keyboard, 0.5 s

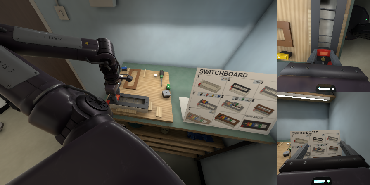R 443 219 80, 36 7 93, 93 -11 -35, 110. L -131 424 359, 0 100 0, -17 0 -99, 43. Base. Head 50 47. Camera 1366, 0 73 68, 100 0 0

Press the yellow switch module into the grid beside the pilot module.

L> f1 s1 z12
